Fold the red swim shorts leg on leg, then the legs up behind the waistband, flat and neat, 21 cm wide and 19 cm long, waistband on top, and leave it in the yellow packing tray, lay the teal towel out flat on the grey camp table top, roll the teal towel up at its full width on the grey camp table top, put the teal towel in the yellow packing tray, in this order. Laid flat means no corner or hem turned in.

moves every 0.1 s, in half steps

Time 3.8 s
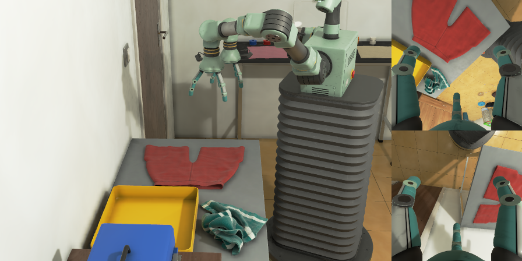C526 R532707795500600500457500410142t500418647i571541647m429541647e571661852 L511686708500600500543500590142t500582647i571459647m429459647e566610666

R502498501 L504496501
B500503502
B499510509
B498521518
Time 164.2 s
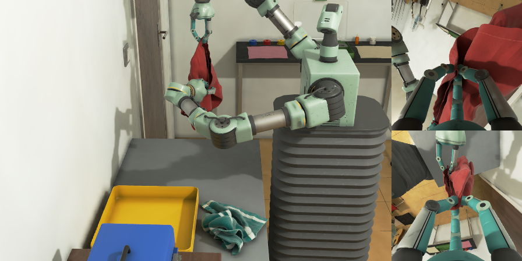C526 R503644743500600500440500580003t500496646i506509647m486504646e560607778 L508693733552526582446584508000t500507647i508493648m494499648e521689629

L504496499
Li463524465
L506494498
L506492498
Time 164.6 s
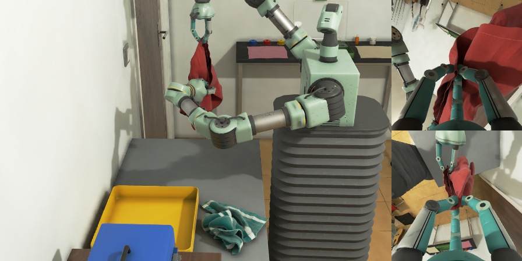C526 R503644743500600500440500580003t500496646i506509647m486504646e560607778 L508692733552526582446584508000t500506647i508493648m494499647e521689629

L506492498
L505492496
L505492496
hold
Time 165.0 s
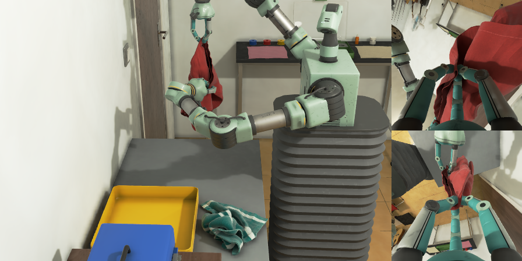C526 R503644743500600500440500580003t500496646i506509647m486504646e560607778 L509692732552526582446584508000t500506647i508493648m494499647e521689629

hold
hold
hold
hold
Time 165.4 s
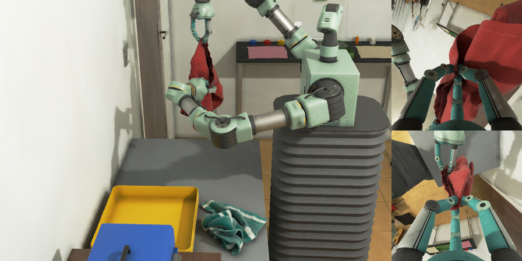C526 R503644743500600500440500580003t500496646i506509647m486504646e560607778 L509691732552526582446584508000t500506647i508493648m494499647e521689629

hold
hold
hold
hold
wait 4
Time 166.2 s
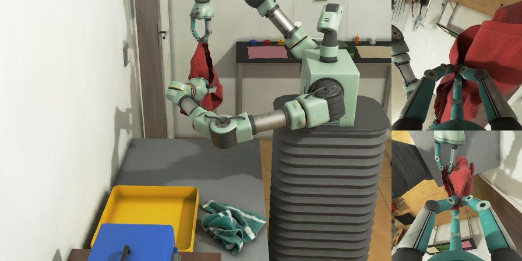C526 R503644743500600500440500580003t500496646i506509647m486504646e560607778 L509691732552526582446584508000t500506647i508493648m494499647e521689629

hold
hold
hold
hold
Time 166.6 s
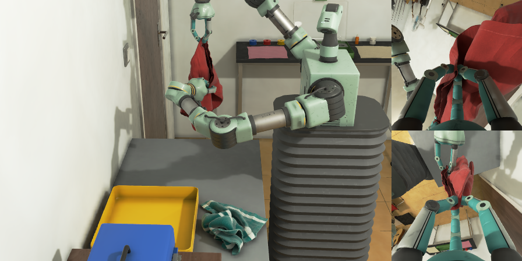C526 R503644743500600500440500580003t500496646i506509647m486504646e560607778 L509691732552526582446584508000t500506647i508493648m494499647e521689629

hold
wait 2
R504498499501504502500 L503496495499498502500
R504500499501510502500 L502496491
R504502499501518502500 L502496483495496504500
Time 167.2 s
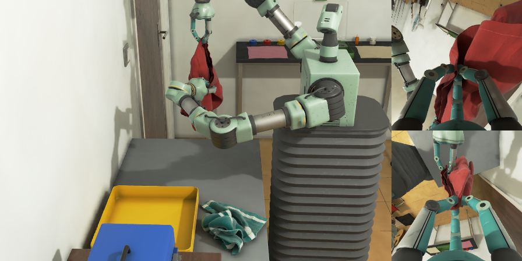C526 R503644743500600500442500582003t500496646i506509647m486504646e561607778 L509691732551527582445583507000t500506647i508493648m494499647e521689628

R501504498500524500500 L501498479493494504500
R501506496500530500500 L499496473491494505500
R501506496500534500500 L498496471489494505500
R501508496500536500500 L495494468489492505500
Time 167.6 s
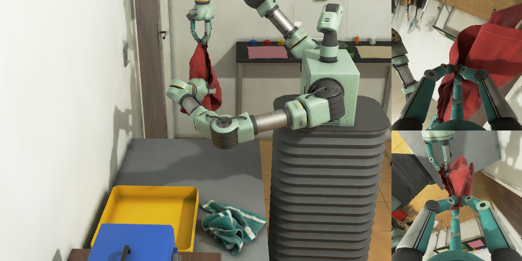C526 R503645742500600500457499590003t500496646i506509647m486504646e560607778 L508691728547532582443582501000t500506647i508493648m494499647e521686623

R501508498500536500500 L496494470489492505500
R501508498498536501500 L496494470489492505500
R501508498500536500500 L497494472487494506500
R499508498500538500500 L497494472488494508500
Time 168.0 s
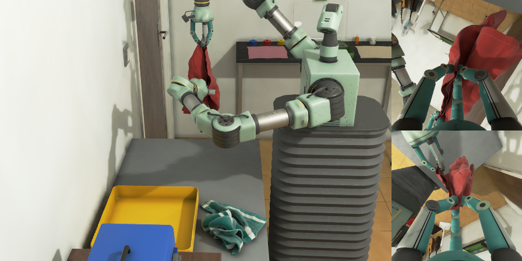C526 R502647742500600500475500597003t500496646i506509647m486504646e559608779 L507691723543538582441580494000t500506647i508493648m494499647e522682618

R499508496501538502500 L497494472489494505500
R499508496501538502500 L497494472489492505500
R501508496500536500500 L497494472489492505500
R501508498500536500500 L497494474489492507500
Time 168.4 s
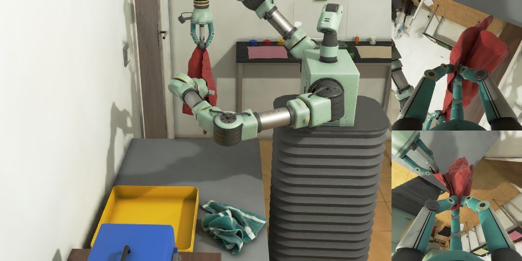C526 R502649741500600500500500600003t500496646i505509646m486504646e558609779 L505691717537546581439577484000t500506647i508493648m494499647e523678613

R499508498500536500500 L495494474489492507500
R499508498500536500500 L496494476487492506500
R499510498500538500500 L495492474487494506500
R499510498501538502500 L496492476487494506500
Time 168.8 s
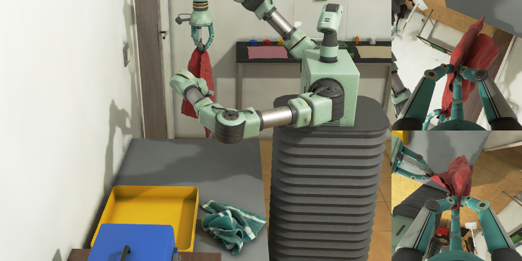C526 R501651740500600500522500597003t500495646i505508646m486504646e557611780 L504690713532553579437574476000t500506647i508493648m494499647e524674610

R499510498501538502500 L496492476489494505500
R499510498500536500500 L496492476487492506500
R499510498500536500500 L496492476487492506500
R499510496500536500500 L494490479485492506500
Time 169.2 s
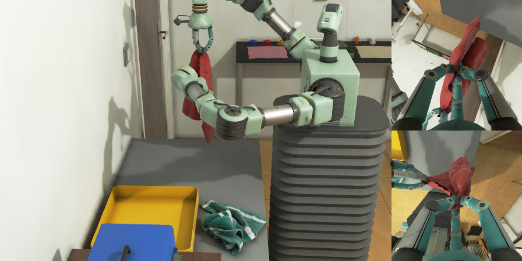C526 R500653740500600501544499590003t500495646i505508646m486505646e556612780 L502689708527560576435569468000t500506647i508493648m494499647e526670607

R497510497500536500500e483518498 L494488479485494506500
R498510499500536500500 L492486477485494506500
R496512499500538500500 L492486477485494506500
R498512499500538500500 L492484479485492506500
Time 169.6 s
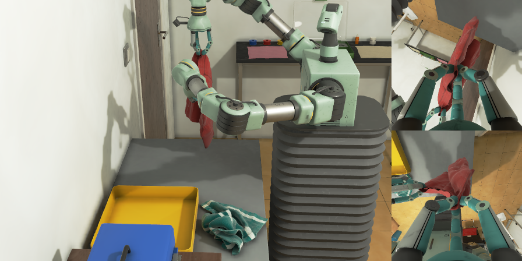C526 R499655740500600501563499578003t500495646i505508646m487505646e554614781 L500688704521567571435564459000t500506647i508493648m494499647e526664605

R497512497500538500500 L492484479485492506500
R497512497500536500500 L492482479485492506500
R495512497500536500500 L492480479487494506500
R496512499501536502500 L493482481485494504500
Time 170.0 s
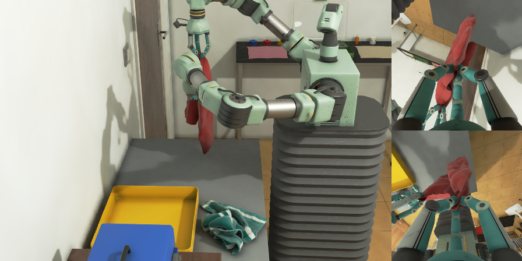C526 R498658739500600501579499562003t500495646i505508646m487505646e552616780 L498686700516574566434558451000t500506647i508493648m494499647e528658605

R496512499501536502500 L493482481485494504500
R498512499500536500500 L493482483485494506500
R498512499500538500500 L493480483485494506500
R498512499500538500500 L493480483485494506500
